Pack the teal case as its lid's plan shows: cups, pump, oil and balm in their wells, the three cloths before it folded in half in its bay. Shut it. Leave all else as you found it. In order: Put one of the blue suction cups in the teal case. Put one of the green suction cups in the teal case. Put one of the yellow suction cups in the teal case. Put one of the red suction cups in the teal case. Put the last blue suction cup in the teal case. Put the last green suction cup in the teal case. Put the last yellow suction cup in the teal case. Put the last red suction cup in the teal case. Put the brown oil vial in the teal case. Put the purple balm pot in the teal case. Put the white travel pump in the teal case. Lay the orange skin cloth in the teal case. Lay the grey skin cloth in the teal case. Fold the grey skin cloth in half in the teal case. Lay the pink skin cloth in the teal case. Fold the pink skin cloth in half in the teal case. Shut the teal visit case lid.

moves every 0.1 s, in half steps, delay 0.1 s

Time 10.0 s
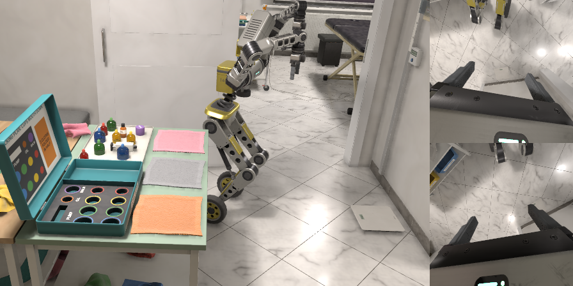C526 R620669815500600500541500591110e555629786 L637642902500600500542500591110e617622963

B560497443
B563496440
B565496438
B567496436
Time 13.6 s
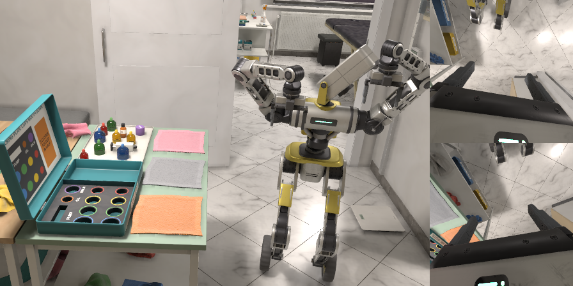C526 R579669643500600500598500480110e537629700 L668642646500600500598500479110e722622678

B509500474
R498500501 B511500467
B514499460
B516499454
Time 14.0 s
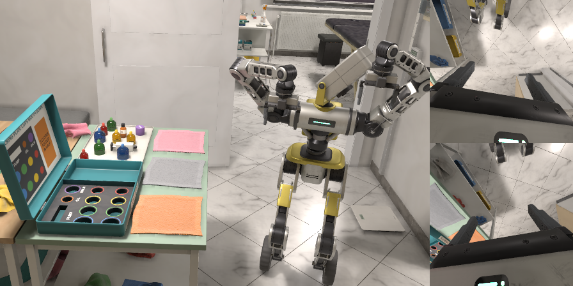C526 R570670645500600500596500470110e533629705 L659642639500600500595500470110e716622666

R497500500 L497500500 B517499449
B519499443
B521499438
B522499433
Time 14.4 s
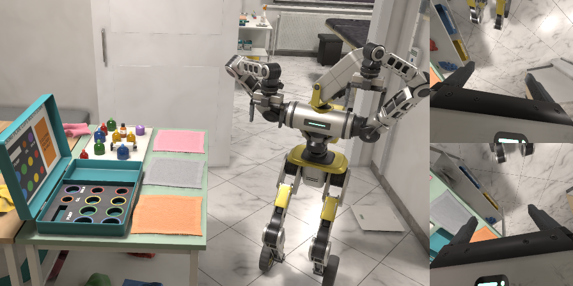C526 R555669649500600500589500454110e529629715 L641642628500600500589500454110e702622645

L499500499 B524498429
B525498425
B526498422
B526498420
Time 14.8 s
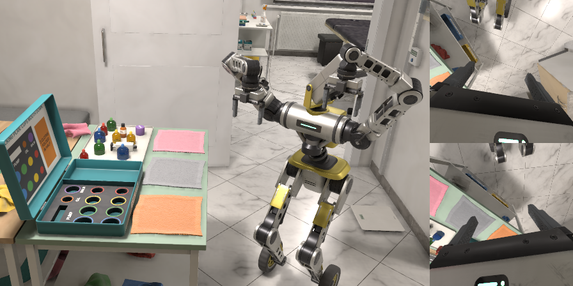C526 R536670660500600500576500436110e526629730 L615642620500600500576500435110e679622622

B527498418
B528498417
B528498417
B528498417
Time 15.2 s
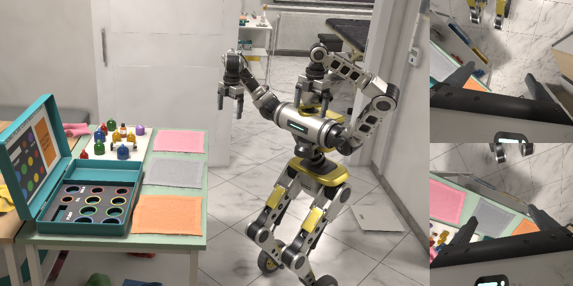C526 R519670675500600500558500418110e527629746 L586642617500600500558500418110e648622604

B527498418
B527498419
B526498422
B525498424
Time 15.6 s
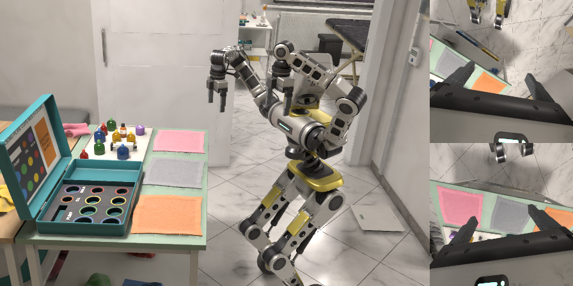C526 R508669692500600500539500408110e530629758 L560642621500600500538500408110e622622595

B524498428
B523499432
B521499436
B519499440
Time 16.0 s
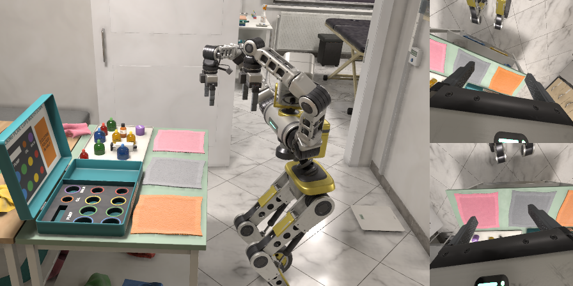C526 R500670713500600500516500401110e538629773 L534642631500600500515500401110e583622592

B518499446
B516499452
B514499459
L502500499 B512500465
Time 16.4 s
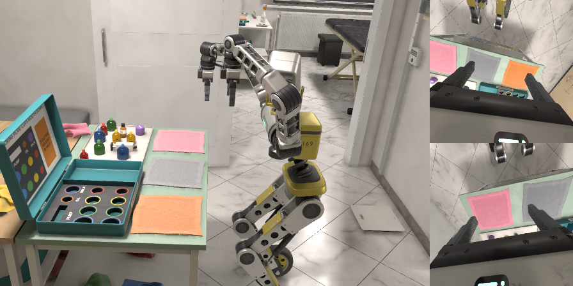C526 R498670726500600500502500400110e543629779 L520642640500600500502500400110e566622594

B510500472
R499500498 B507500479
B504500486
R501500497 L502500499
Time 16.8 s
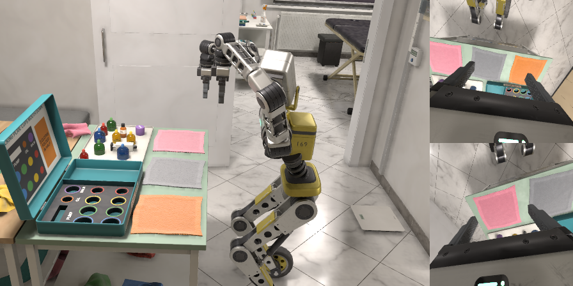C526 R498670734500600500494500400110e548629783 L513642646500600500493500400110e553622596

L501500497
hold
hold
hold
E497499
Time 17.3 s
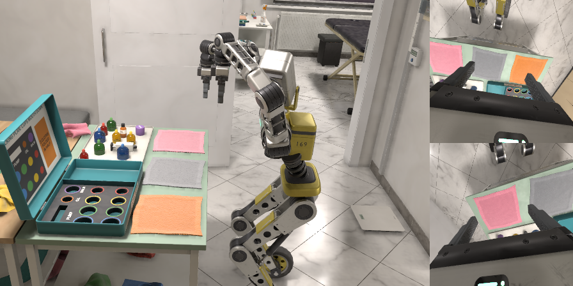C526 R498670733500600500494500400110e548629783 L513642646500600500493500400110e553622596

E480497
E452493
E419489
E388484
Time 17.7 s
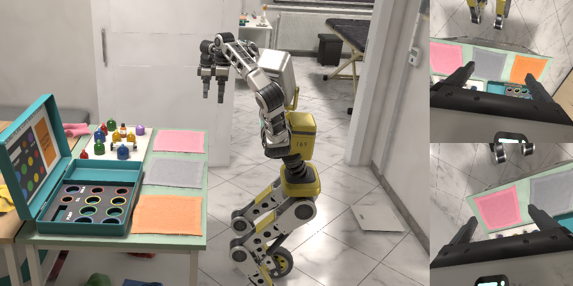C526 R498670733500600500494500400110e548629783 L513642646500600500493500400110e553622596

E366481
E353479
E352479
E363480
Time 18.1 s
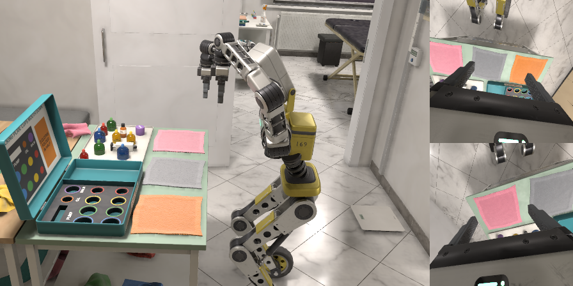C526 R498670733500600500494500400110e548629783 L513642646500600500493500400110e553622596

E385483
E416488
E451493
hold
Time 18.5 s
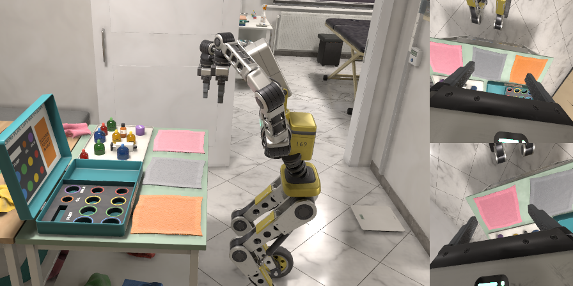C526 R498670733500600500494500400110e548629783 L513642646500600500493500400110e553622596

hold
hold
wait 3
E500503
E500522
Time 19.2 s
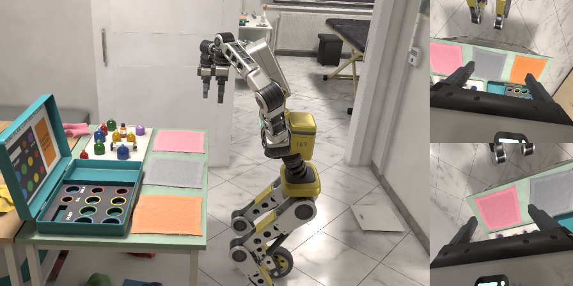C526 R498670733500600500494500400110e548629783 L513642646500600500493500400110e553622596

E500552
E500583
E500601
E500599
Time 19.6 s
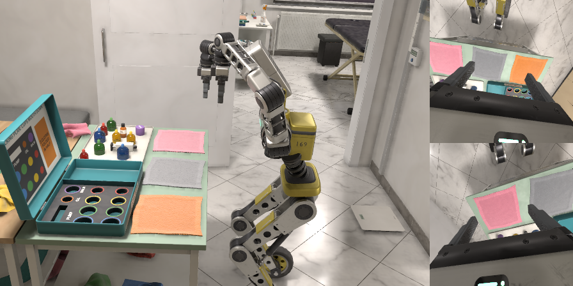C526 R498670733500600500494500400110e548629783 L513642646500600500493500400110e553622596

E500576
hold
hold
hold
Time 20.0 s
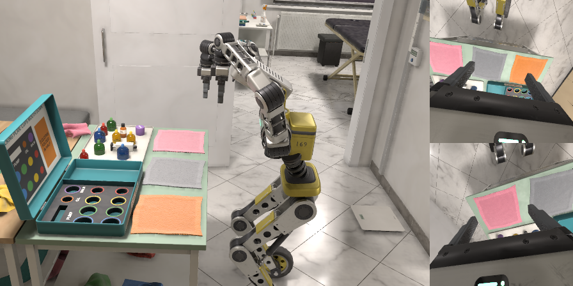C526 R498670733500600500494500400110e548629783 L513642646500600500493500400110e553622596

hold
hold
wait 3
R500502500498502500500
R500504500496506498500
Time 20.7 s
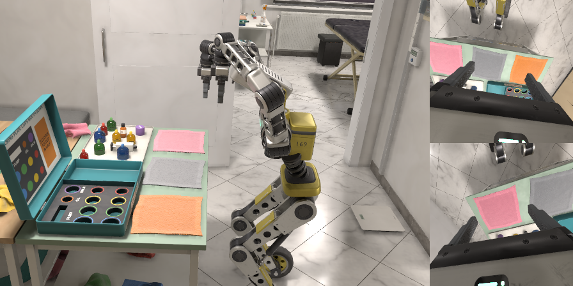C526 R498670733500600499493499400110e548629783 L513642646500600500493500400110e553622596

R500508502494510496500e489516513
R498510502490516495500e483526521
R498514504488522493500e484532527
R499516508485526491500e484538529
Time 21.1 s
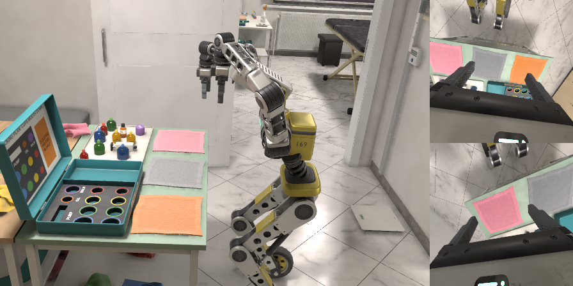C526 R498672734503600492481493402110e545634787 L513642646500600500493500400110e553622596

R497518510483532489500e484546535
R497518514481538485500e484554539
R497520520481542483500e489560541
R498524526481548481500e493566543
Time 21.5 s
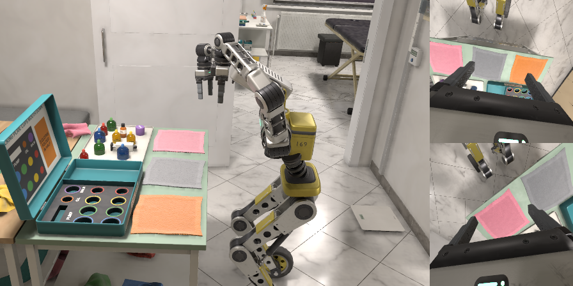C526 R497675736509597479458485411110e543642793 L513642646500600500493500400110e553622596

R498526534480554477500e501572546
R499528542482560473500e511574545
R501530550484566469500e521576545
R504532556484570467500e531576544
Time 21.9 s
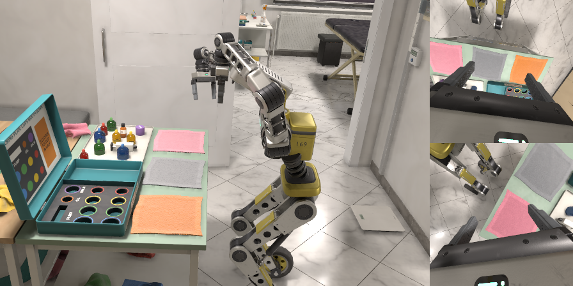C526 R497681744513591461422485439110e543658803 L513642646500600500493500400110e553622596

R506534566486574465500e543572541
R513536573489578461500e552566537
R519536579493582456500e560560532
R525536583495584454500e566552528
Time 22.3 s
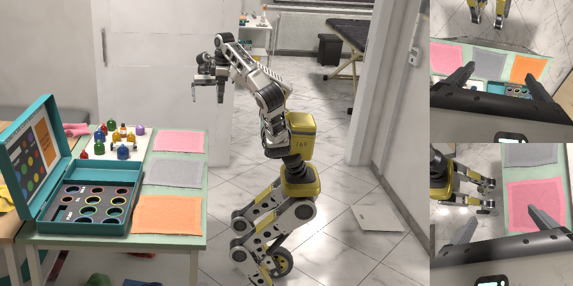C526 R499690762509582444401512501110e555677814 L513642646500600500493500400110e553622596

R532534586499586454500e576538523
R538532588503586454500e581524519
R544526585505584454500e581512513
R549520583507584453500e580502505
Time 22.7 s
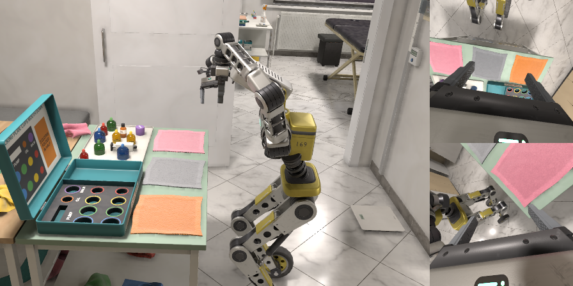C526 R506696778501581441424539553110e569682817 L513642646500600500493500400110e553622596

R553512581509582455500e576494499
R557506574513580457500e574478495 Le500498498
R557498568517578459500e567464490
R559490570521584459500e569454485
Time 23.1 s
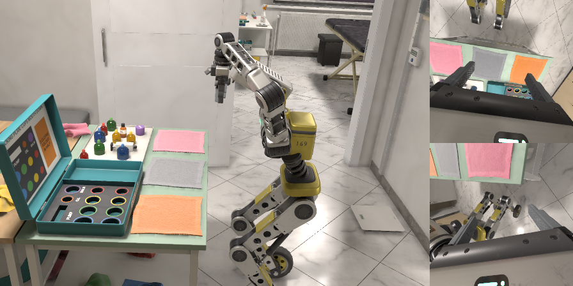C526 R519698797494587451490548587110e589679817 L513643646500600500493500400110e553622596

R556484566524580464500e559450482
R552484559526572470500e551448479
R548482553526566474500e543448477
R543478547527560478500e535448476
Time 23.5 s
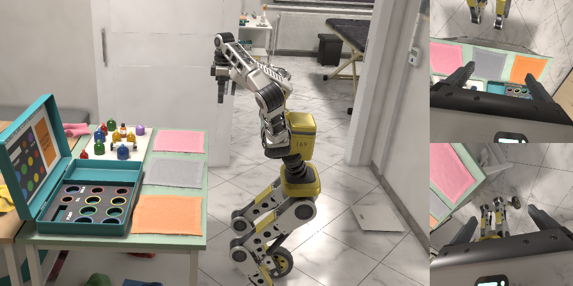C526 R531694810493596473550527583110e601668812 L513642646500600500493500400110e552622596

R537478542527554482500
R532478534525546486500
R528478528521538489500
R522480523518530493500
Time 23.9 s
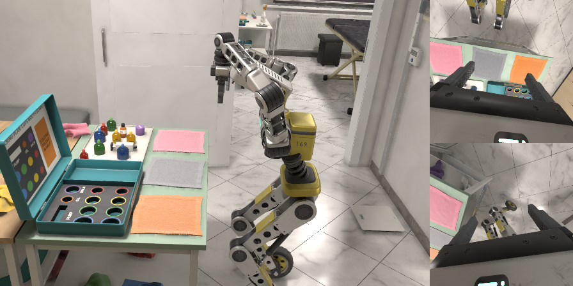C526 R538689818498600493578506562110e606659808 L513642646500600500493500400110e553622596

R515484515512522495500
R511490509508516495500
R504496506504508498500
R502500502502502500500
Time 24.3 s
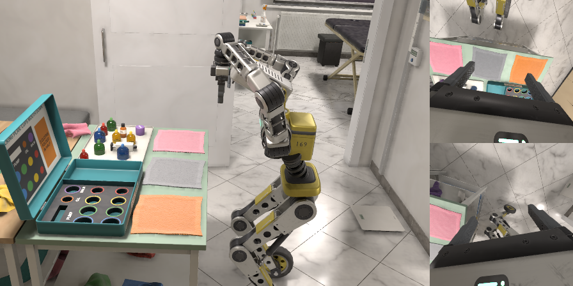C526 R541687820500600500585500552110e607656806 L513642646500600500493500400110e553622596

R500500500
hold
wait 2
B501500500
B502500500
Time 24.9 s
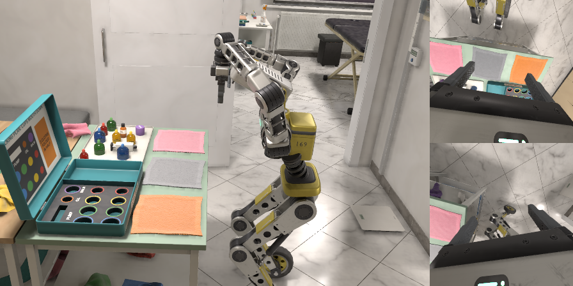C526 R541687820500600500585500552110e607656806 L513642646500600500493500400110e553622596

B504500500
B506500500
B507500500
B508500500
